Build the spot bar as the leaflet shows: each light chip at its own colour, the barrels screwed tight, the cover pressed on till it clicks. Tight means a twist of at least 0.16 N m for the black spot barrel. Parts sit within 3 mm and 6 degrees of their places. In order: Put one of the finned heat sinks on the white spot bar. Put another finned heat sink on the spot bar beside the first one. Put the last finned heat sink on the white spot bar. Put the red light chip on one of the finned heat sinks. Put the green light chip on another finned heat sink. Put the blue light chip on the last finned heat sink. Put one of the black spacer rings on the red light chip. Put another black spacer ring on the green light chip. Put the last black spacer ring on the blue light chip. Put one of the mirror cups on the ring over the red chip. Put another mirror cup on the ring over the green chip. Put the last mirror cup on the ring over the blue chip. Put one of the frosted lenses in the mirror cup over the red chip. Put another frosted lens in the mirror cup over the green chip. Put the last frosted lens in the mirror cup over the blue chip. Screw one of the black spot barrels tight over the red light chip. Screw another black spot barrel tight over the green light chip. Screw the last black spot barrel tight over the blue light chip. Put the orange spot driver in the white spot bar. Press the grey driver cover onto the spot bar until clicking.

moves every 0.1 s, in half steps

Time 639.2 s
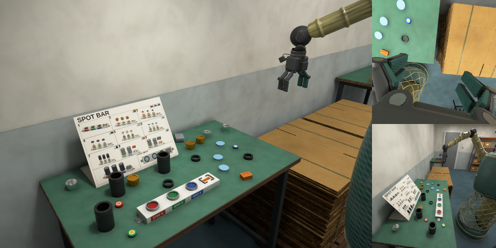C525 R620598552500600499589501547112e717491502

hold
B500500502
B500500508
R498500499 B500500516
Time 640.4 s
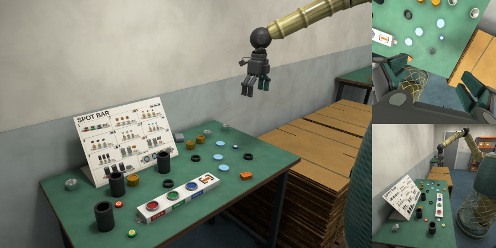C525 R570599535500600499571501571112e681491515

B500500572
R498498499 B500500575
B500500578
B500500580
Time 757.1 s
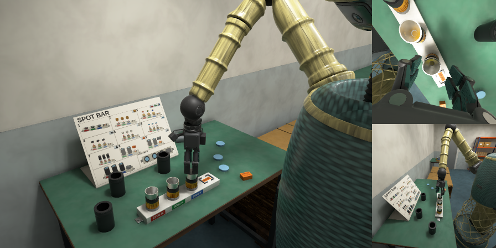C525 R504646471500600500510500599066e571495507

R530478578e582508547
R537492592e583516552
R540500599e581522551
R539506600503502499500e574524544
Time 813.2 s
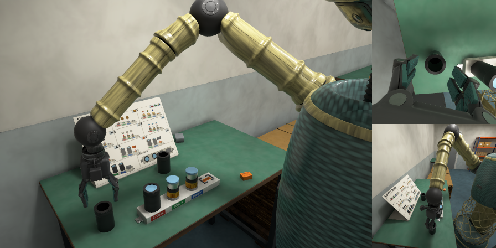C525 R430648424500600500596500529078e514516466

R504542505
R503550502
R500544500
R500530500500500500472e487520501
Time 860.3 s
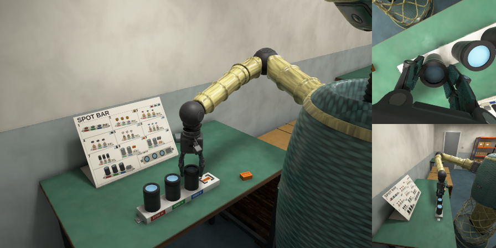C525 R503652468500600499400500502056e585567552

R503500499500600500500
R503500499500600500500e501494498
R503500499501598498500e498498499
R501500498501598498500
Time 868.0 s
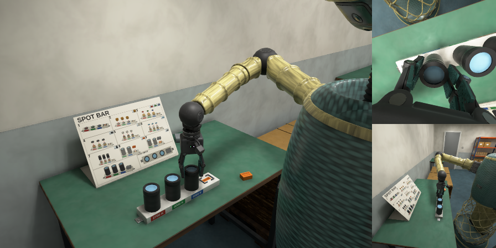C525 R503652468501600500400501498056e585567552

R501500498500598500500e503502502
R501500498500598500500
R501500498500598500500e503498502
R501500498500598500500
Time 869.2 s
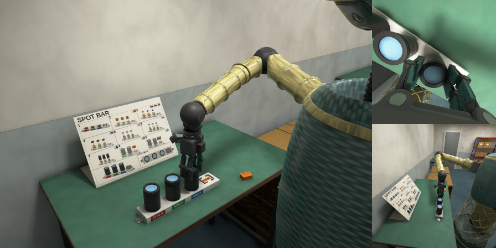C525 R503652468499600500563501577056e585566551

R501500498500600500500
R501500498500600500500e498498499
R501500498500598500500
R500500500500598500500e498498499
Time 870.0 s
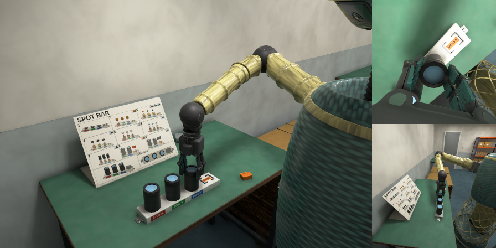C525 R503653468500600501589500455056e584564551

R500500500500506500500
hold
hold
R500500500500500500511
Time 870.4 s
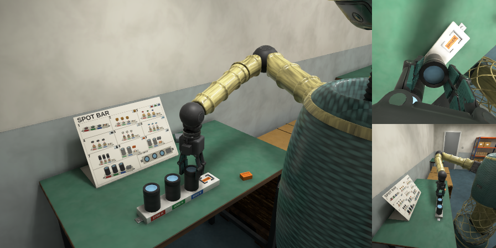C525 R503653468500600501588500453056e584564551

hold
hold
hold
R499498497500484500500
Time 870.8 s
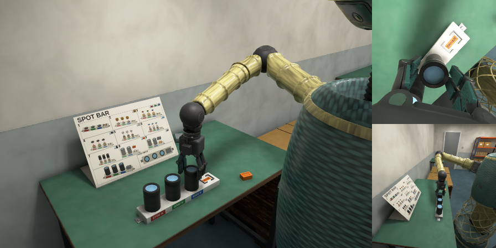C525 R503653469500600500588500453067e584564551

R499498497500456500500e502506501
R500500500500430500500
R500500500500412500500e503506502
R499498497500404500500
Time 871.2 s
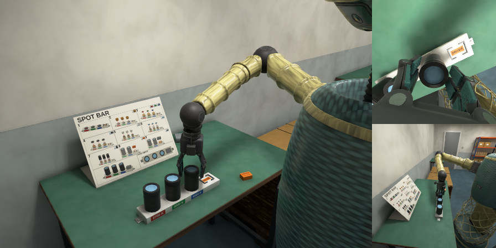C525 R503652469499600500600501500067e585565551

R499500497500402500500e502504501
R500500500500400500500
R500500500500402500500e502504501
R501500498501402498500e497504501
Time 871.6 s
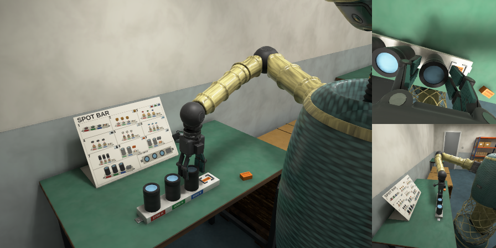C525 R503652468499600499573501568067e585565551

R501500498501402498500e499506502
R498500499500402500500
R500500500500400500500e502502501
R501500498500400500500
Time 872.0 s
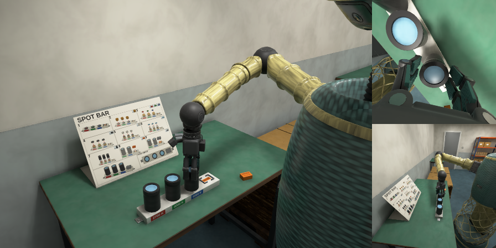C525 R503652468500600499505501600067e585566552

R501500498500402500500e500504500
R500498500500404500500e500506500
R500500500500402500500e500506500
R498498499500402500500
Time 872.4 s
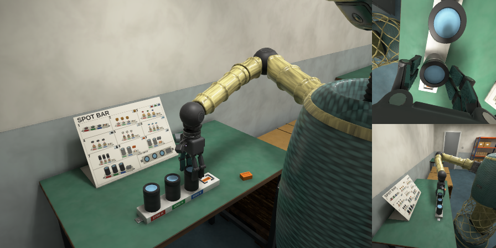C525 R503653468500600499435501576067e585567552

R498498499500402500500e498500499
R500498500500402500500e500504500
R501500498500400500500e501508503
R500500500500400500500
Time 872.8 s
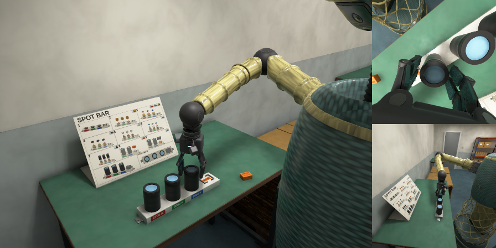C525 R503652468501600499402501521067e585567552

R500500500500402500500e498502499
R500500500500404500500
R500500500500402500500e498504499
R500500500502400501500e497506498
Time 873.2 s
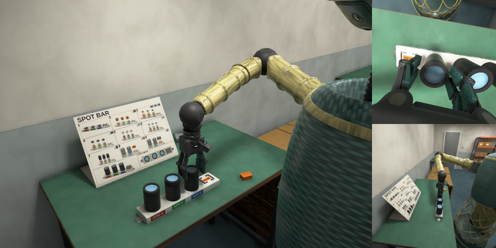C525 R503652469501600500420500440067e585568552

R500500500502400501500e500504500
R501500498501402498500e499502502
R499500497501402498500
R498500499500402500500e500502500
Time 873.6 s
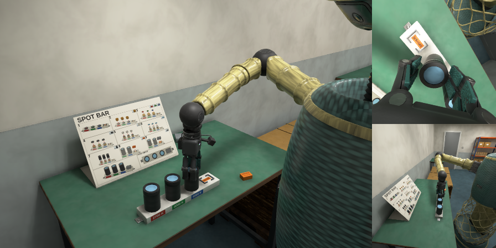C525 R503652468501600501484501401067e584568552

R500498500500404500500
R500500500500412500500e505506503
R498500499500428500481
R498500499500456500500
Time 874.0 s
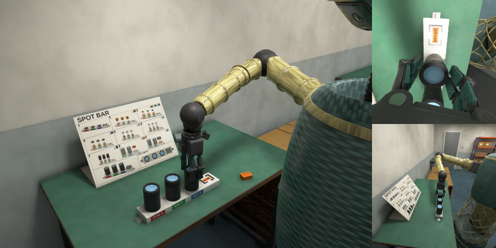C525 R503653468500600501542501409067e585569552

hold
hold
R500500500500504500500
R500500500500524500500
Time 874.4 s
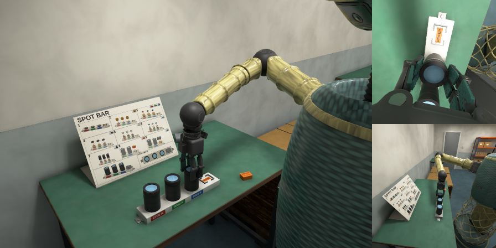C525 R503652468499600501552501415056e585568552

R500500500500552500500e498502499
R502500501500578500500
R502500501500594500500e500502500
R503500499500600500500
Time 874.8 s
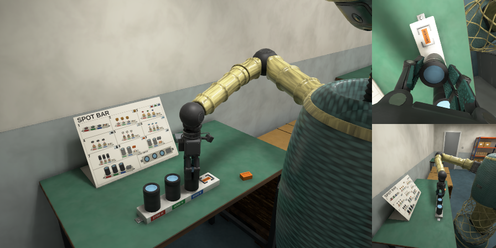C525 R503652468500600501500501400056e585568552

R501500498500602500500e498498499
R501500498498602499500e500504500
R501500498500602500500
R501500498500602500500e500498500
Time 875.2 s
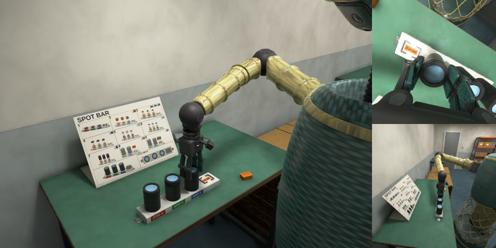C525 R503652468501600501430501429056e584567551

R501500498500602500500
R501500498499594502500e503502499
R501500498500580500500
R501500498501558498500
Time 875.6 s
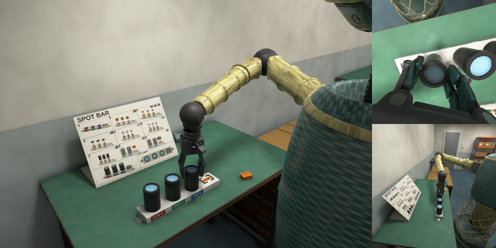C525 R503653468500600499401500488057e585567552

R502500501501530498500e501504503
R501500498
R501500498500504500490
hold
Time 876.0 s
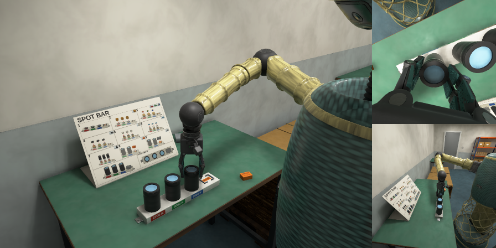C525 R503653469500600500400500500055e585568552

hold
hold
hold
R501500498500504500514
hold
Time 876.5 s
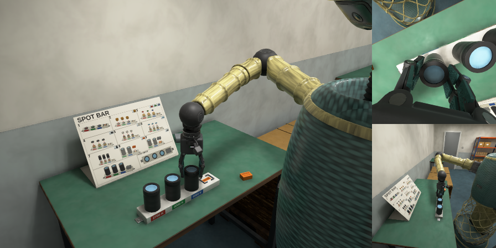C525 R503653469500600499400500500058e585568552

hold
hold
R498490499
R500472500500496500500
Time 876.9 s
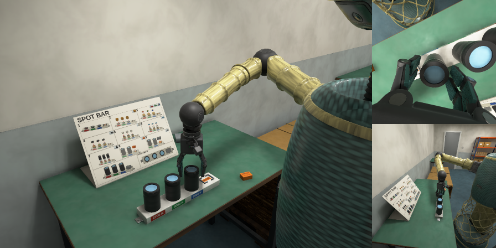C525 R503652468500600499400500501069e585567552

R508456503498494499496
R519446508496492499500
R542452520493490500500e575496514
R571468538488488499500e615516519
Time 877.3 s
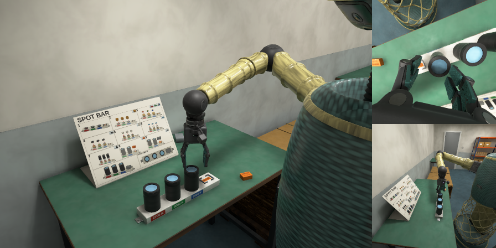C525 R508642471500600497400500495065e595564553

R591488548487486498500e638532520
R596500551485486497500e645540512
R592510554485486497500e645548502
R588516559486486496500
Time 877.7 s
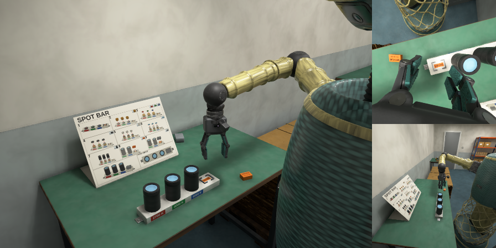C525 R528641482502599486401500485065e627573555

R585522564486486496500
R580532567486486496500
R576542563487486494500
R573552553489488495500
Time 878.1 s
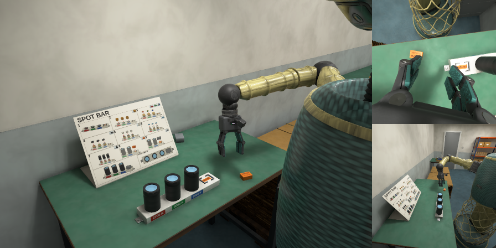C525 R546647496506597475403500474065e655582551

R564558533491488496500
R557562509491490496500
R543556493493492496500
R526542486497494498500
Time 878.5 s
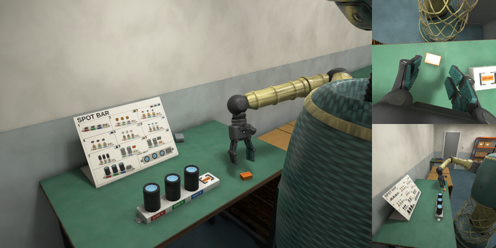C525 R557659499510594469405499468065e667588546

R513522487498496499500
R504508493
hold
R498500499
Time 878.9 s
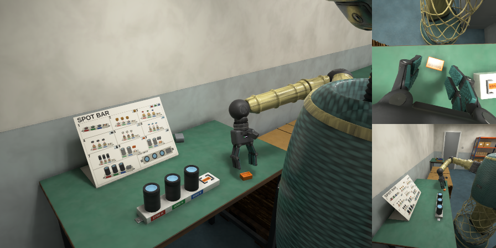C525 R560663498512594468406500465065e668589546

hold
R501506496
R501520491
R502532487500502500500
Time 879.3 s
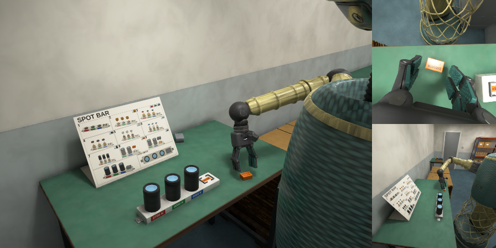C525 R560667496512594468406500466065e667589546

R503538485
R503534485
R503526488
R502514494
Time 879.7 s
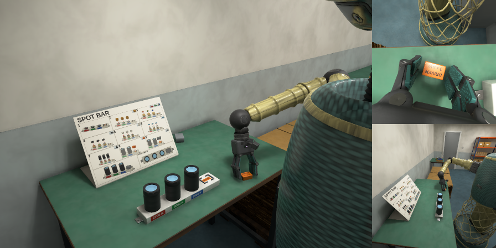C525 R561673494511594468406500466065e665589547

hold
R501504498501500498490
R501504498499500497490
R501504498498500499472
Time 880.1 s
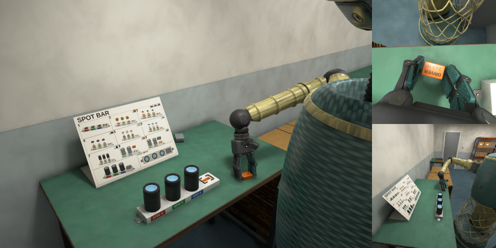C525 R560673494511594468406499466053e665589547

hold
hold
hold
R502502501499500497492
R499488502
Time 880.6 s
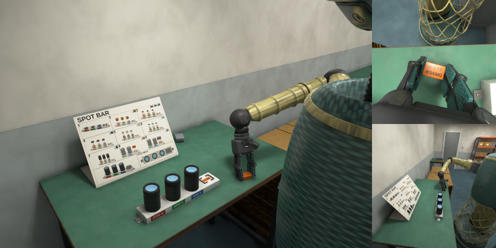C525 R561673494511594468406499466045e665589547

R485470512499498497500
R461452522500494500500
R442446515500490500500e442484522
R432446491500486500500
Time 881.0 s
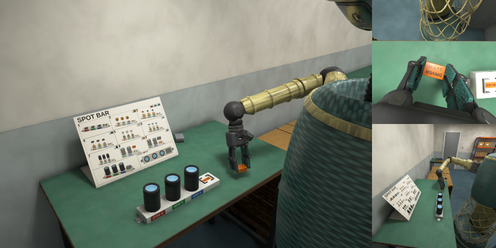C525 R553664497513594468407500462045e658587550

R428450464500482500500
R427452444500482500500
R428460435500482500500
R422468434499480502500e373470514
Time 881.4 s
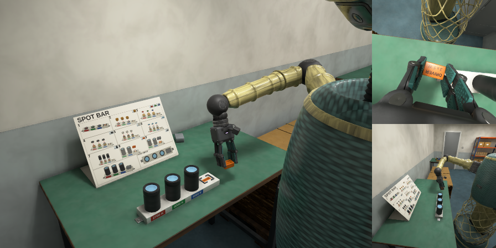C525 R537653487518594471414501449045e633579555

R422486444499482502500e376480506
R429506455499484502500e389488501
R449518471499488502500
R476526486499492502500
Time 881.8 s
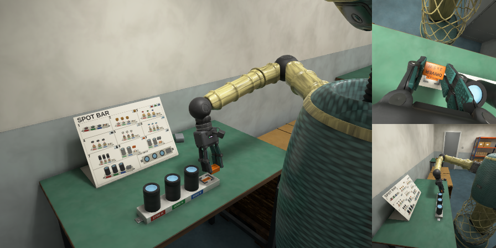C525 R523653477521594473421500439045e609575556

R492522497499496502500
R498512499
R498504499
hold
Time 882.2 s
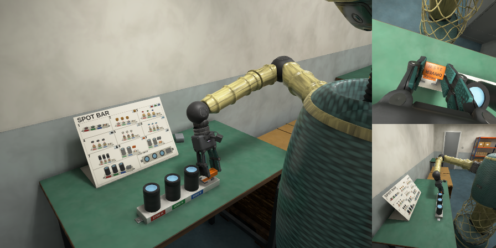C525 R521657477521594473422500437045e607576556

hold
hold
R493504510
R486510522
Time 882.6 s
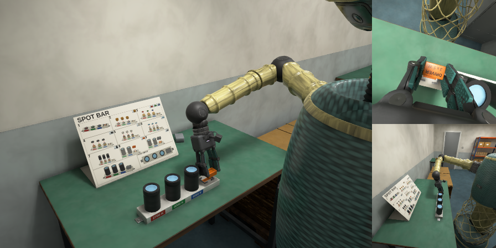C525 R521657477521594473422499437045e607577556

R485516523
R487518520503498499500
R491520511
R496520502e493514500
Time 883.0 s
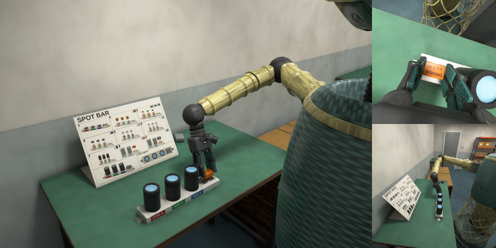C525 R518661482522594474422500437045e605577556

R499518497
R501514498
R500512500
R498508499
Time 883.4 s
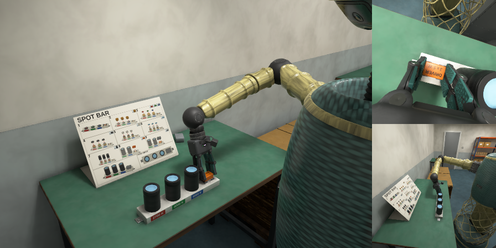C525 R518664482522594473423500437045e605579556

R498512499
R500514500
R500516500
hold
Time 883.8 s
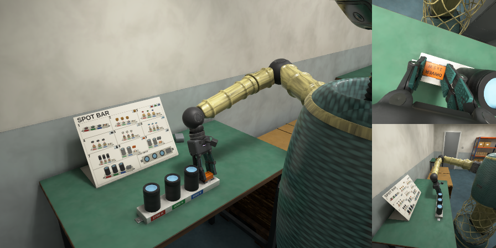C525 R518664482522594473423500437045e605580556

hold
R499504497
R499494497
R500492500
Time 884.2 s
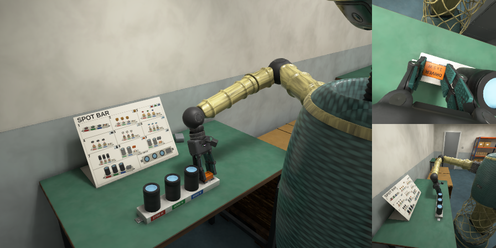C525 R518664482522594474422500437045e605579556

hold
R498498499
R498502499
R500508500
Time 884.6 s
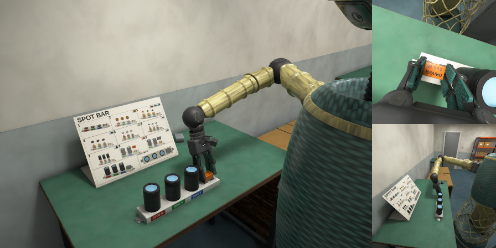C525 R518664482522594474422500437045e605579556

R500510500
R500510500
R501512498
hold
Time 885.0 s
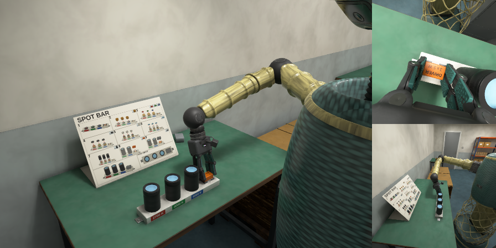C525 R518664482521594474422499437045e605579556

R501512498499500497500
hold
hold
R501504498
R501496498
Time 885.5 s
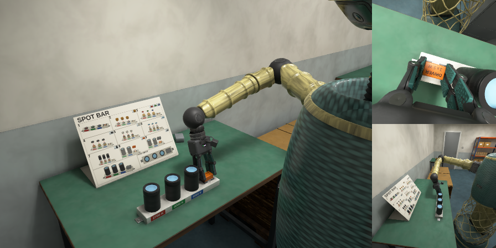C525 R518664482521594473422500437045e605579556

R501492498
hold
R501498498
R500502500e506508502
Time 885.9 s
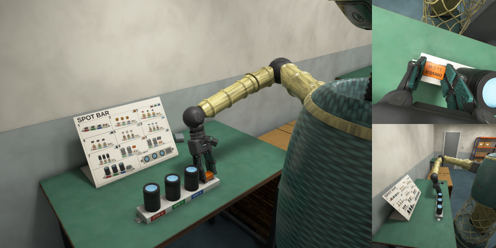C525 R518664482522594474422500437045e605578556

R500508500
R501510498
R501512498
R501514498
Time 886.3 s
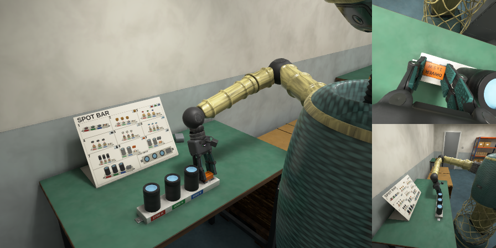C525 R518664482522594474422501437045e605579556

R500516500
hold
hold
R501504498
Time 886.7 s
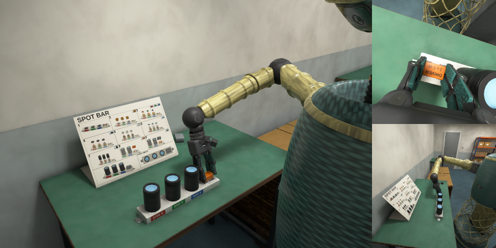C525 R518664482522594474422501437045e604579556

R501496498
R501492498
R499492497
R499498497
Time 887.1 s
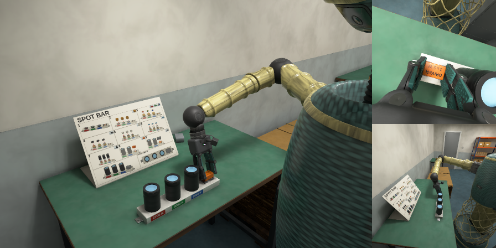C525 R518663482522594474422500437045e605579556

R498504499
R500508500
R500510500
R499512497
